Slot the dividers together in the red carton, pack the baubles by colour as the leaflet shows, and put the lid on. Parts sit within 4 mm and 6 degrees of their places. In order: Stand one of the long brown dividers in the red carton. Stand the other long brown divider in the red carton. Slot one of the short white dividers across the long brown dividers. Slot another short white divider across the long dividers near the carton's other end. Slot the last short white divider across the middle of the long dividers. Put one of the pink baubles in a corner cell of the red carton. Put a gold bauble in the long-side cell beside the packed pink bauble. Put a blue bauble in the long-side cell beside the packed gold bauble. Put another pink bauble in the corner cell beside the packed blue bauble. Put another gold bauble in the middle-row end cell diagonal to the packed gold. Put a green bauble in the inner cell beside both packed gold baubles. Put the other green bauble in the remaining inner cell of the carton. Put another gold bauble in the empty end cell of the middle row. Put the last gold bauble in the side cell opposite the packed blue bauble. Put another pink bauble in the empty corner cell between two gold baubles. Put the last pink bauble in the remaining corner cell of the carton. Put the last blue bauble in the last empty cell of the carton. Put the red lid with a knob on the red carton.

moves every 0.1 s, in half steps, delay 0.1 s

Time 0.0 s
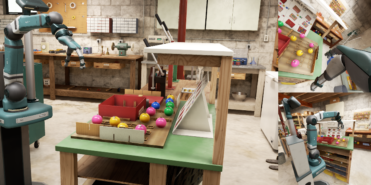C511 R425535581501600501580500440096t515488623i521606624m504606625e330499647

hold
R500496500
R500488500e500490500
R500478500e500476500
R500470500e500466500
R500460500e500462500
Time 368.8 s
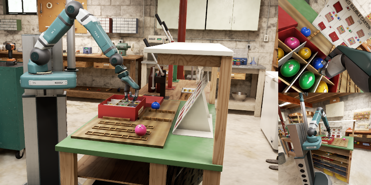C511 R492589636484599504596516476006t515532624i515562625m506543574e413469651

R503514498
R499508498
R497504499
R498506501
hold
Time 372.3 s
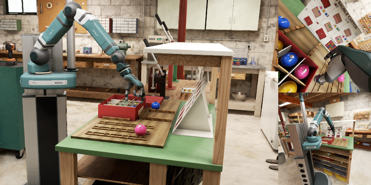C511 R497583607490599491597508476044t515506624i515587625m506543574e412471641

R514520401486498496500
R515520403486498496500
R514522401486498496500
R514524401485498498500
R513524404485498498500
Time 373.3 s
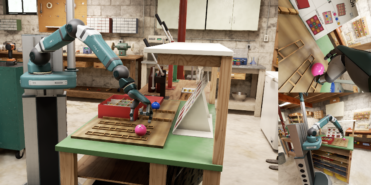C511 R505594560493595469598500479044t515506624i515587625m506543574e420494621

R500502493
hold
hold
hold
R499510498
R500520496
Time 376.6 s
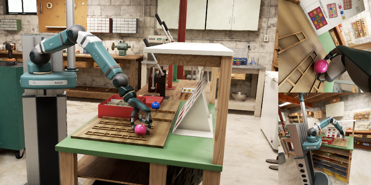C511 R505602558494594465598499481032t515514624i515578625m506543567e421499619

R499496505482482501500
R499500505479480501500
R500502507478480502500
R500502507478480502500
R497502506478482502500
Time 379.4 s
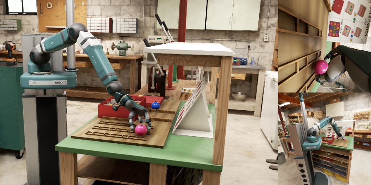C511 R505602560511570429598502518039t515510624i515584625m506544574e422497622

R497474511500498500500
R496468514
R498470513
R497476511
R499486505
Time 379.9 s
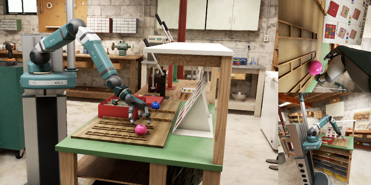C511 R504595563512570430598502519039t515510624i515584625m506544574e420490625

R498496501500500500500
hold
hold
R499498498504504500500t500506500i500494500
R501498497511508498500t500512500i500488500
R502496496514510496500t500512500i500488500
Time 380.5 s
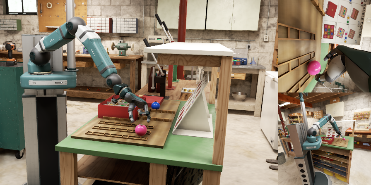C511 R504594563511573432599501517031t515514624i515578625m506544574e419490625

R501496495516512495500t500510500i500488500
R501494495516514495500t500509500i500495500
R500496496516514495500t500502500i500495500
R500496496516512495500t500502500i500497500
R501496495514512496500t500499500i500498500
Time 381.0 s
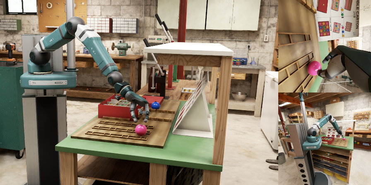C511 R504594562506582442600495504015t515525624i515567626m506543574e419490624

R500496496516514495500t501505499i501495499m500500498
R500496496516514495500t500501500i500498500m499500500
R501494495514514496500t500504499i500495499m500500498
R500496493514514496500t500500501i499500500m500500501
R499498494516514495500i500502500
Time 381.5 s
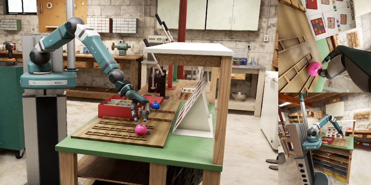C511 R505593561503589454599492490010t515528624i515563625m506543573e419490623

R500496496516514495500
R500496496514514496500
R500496496514514496500
R501498495514514496500
R501498495514516496500
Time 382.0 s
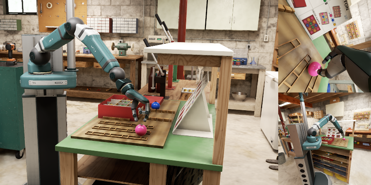C511 R505592560500594467596491475012t515527625i516566625m506544574e418491622

R499496494513516495500
R499496494513516495500
R500496496514516496500
R500498496514514496500
R499496494512514497500
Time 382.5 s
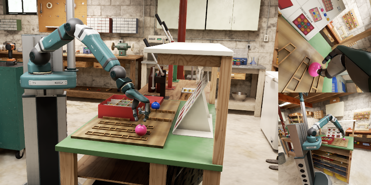C511 R505592559501598480591491460012t515527625i516566625m506544574e418492621

R499496494514516496500
R499496494514516496500
R499498494512516497500
R500498496512516497500
R501498495511516496500
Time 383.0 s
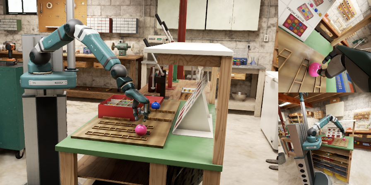C511 R505591558501600493584495446012t515527625i516566625m506544574e418493620

R500506496510512497500
R499512498506508499500
R499510498504504500500
R499502498502502499500
hold
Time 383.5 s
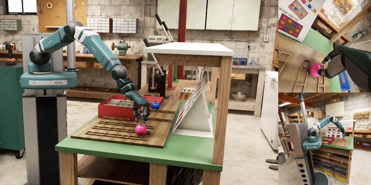C511 R505593558503600498579497439012t515527625i516566625m506544574e418495619

hold
hold
R501500497502500503500
R503500494504500507500
R503502489509500511500
R504502486511502514500
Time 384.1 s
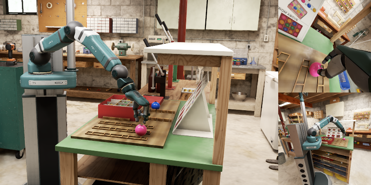C511 R505593557498600502579503439012t515527625i516566625m506544574e419498618

R504500486509502511500
R501500490507502508500
hold
R499500498501500502500
R500500500
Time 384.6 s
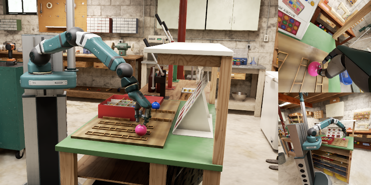C511 R505593555491599507578511439012t515527625i516566625m506544574e421503616

hold
hold
hold
R492496507495500496500
R485492514492500491500
R481492518490500487500
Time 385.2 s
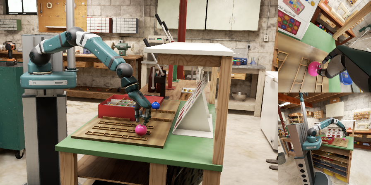C511 R504593556493600505579508439012t515527625i516566625m506544574e419498617

R482498517491500489500
R491504508494500494500
R497508502
R500510500500500500500
R500508500
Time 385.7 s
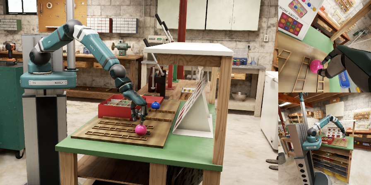C511 R502593558500600500579500439012t515527625i516566625m506544574e418494619

Ri499500500
R498506501
R499506503
hold
R497506506
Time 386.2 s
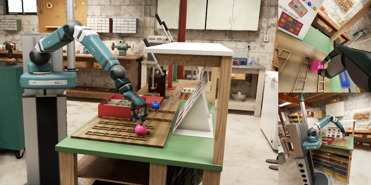C511 R502594558501600500579499439012t515527625i515566625m506544574e418494619

R496504509501498502500
R497504511i500500501
R499506510
R499506510
R496506509
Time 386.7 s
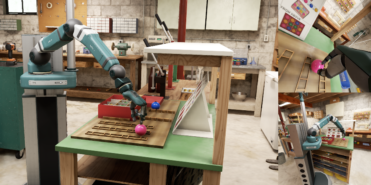C511 R501593560501600499580499439012t515527625i515566626m506543574e417492620

R496506509501498502500
hold
hold
Ri500501500
hold
R498504501i500501499
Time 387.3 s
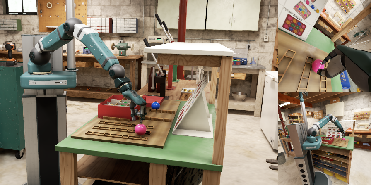C511 R501593562501600499580499440012t515527625i515565626m506543574e417491620

R498502501
R500498500
R503492498500500500500
R508490493499500498500
R510496489498500497500
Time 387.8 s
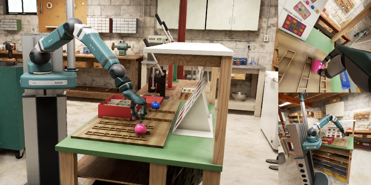C511 R502592561501600499580499440012t515527625i515566625m506544574e417491620

R512502488498500497500
R511504491
R508504493499500498500
hold
hold
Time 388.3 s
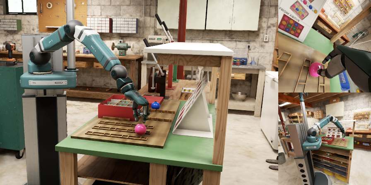C511 R504593559502600498580497440012t515527625i515566625m506544574e418494619

hold
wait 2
R501508502t500506500i500497501
R501516502
R501514502t500506499i500496500
R500508500t500506500i501494500
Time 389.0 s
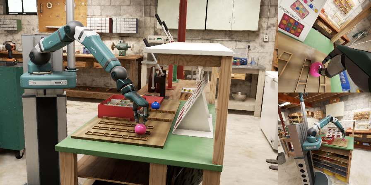C511 R504595559502600498580497440007t515532625i515564626m506544574e419495619

R500504500t500505500i501494500
Ri501495500
R500504500t500499499i500495499
Rt500505498i500494498m500500499
Rt501507498i501493498m500500497
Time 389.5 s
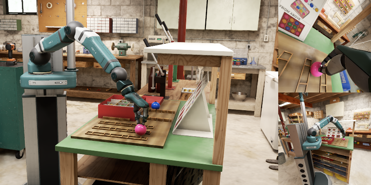C511 R505595559503600498580497440003t515534625i516559626m506544574e419495619

hold
R498504501500500500500m500500497
Rm500500497
hold
Rm500500497
hold
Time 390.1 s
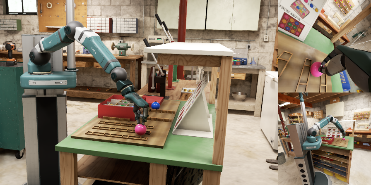C511 R504595559503600498580496440001t515535625i516559626m506544568e419495619

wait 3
R499502498
R499498498
R500486500
R499468503
R496450516500498500500
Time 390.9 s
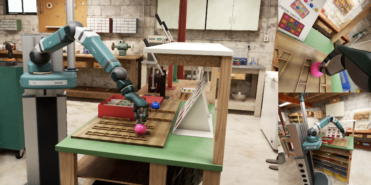C511 R504593559503600498580497440001t515536625i516559626m506544568e418493619

R489440532500496500500
R484444551500494500500
R480456568500494500500
R477466579501492502500
R477472583501490502500
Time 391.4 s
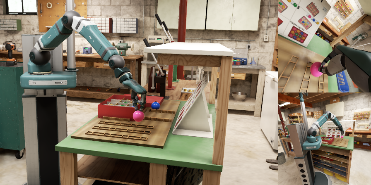C511 R501580572503600497583496444001t515536625i516559626m506544568e412477629

R477476583501490502500
R477478586501490502500
R477482586500490500500
R477486586501490502500
R478492588501488502500
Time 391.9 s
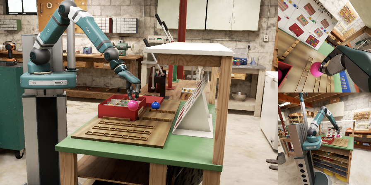C511 R493574595504600498588496452001t515536625i516559626m506544568e404465640

R478496588501488502500
R476498589501486502500
R477500590500486500500
R477500590501486502500
R479500589501486502500
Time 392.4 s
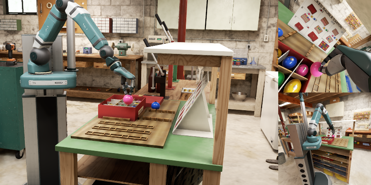C511 R487573618504600498593496464001t515536625i516559626m506544568e398459650

R478500588500484500500
R476500589500484500500
R477500590501484502500
R477500590501482502500
R477500590501482502500
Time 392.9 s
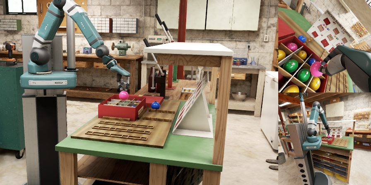C511 R480573641503600499598496479001t515536625i516559626m506544568e392454658

R477500590503482501500
R477500590502480499500
R476500589500480500500
R479502582501482502500
R482506571501484502500
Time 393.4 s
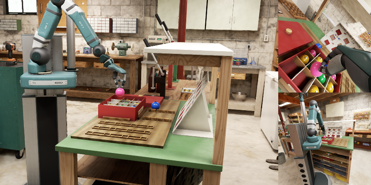C511 R473573664503600499600497497001t515536625i516559626m506544568e388452665

R485510560502486499500
R487516549502488499500
R491526536500492500500
R494536525501494502500
R498542515
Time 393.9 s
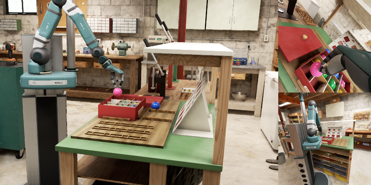C511 R469578677503600500600497508001t515536625i516559626m506544568e391454668

R500546507
R499546503
R498546501
R498542501
R500534500
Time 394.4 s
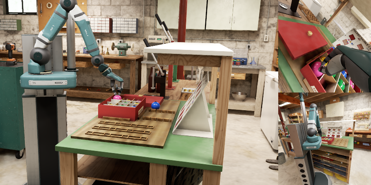C511 R469591678503600500600497508001t515536625i516559626m506544568e403460669

R499518498
R499504498
hold
hold
hold
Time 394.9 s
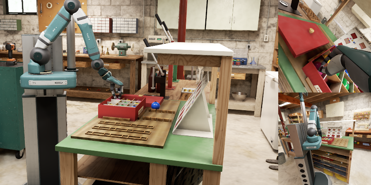C511 R469594678503600500600497508001t515536625i516559626m506544568e405461669

R500500500t500503499i500497499m500500499
R501500502t500499500i500499500m500500499
R501498502t500498500i500502500m500500501
R500494500t500496500i500505500m500500501
R500486500
R500480500i499503500m500500501
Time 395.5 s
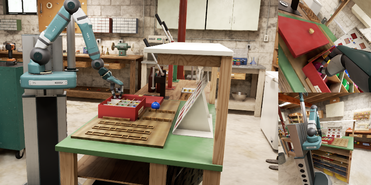C511 R469593678503600500600497508006t515532625i516562626m507544568e404460669

Ri499500500m500499503
R497496499m500499504
hold
Rm500500502
R503498501t500497500i500503500m500500502
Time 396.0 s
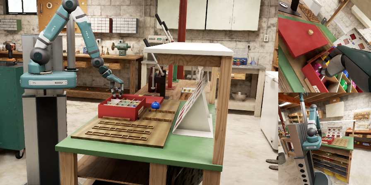C511 R469591678503600500600497508007t515531625i515563626m507543572e402459669

R515488498
R529478494500502500500m500501502
R557474490500504500500
R582476486500504500500
R598482484500504500500
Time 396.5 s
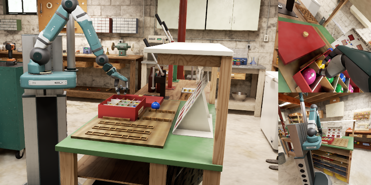C511 R481586677503600500600497506011t515528625i515566626m507544574e403460668

R601488482499504498500
R601492482501504497500
R603494481501504497500
R603498481500504500500
R601506482500504500500
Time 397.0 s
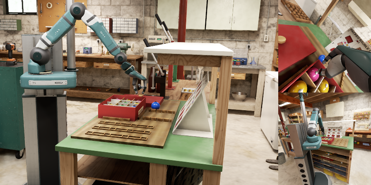C511 R510584672502600500600498502011t515528625i515566626m507544574e416470666

R595520483501504497500
R584532485
R557540490
R526538494
R508522498
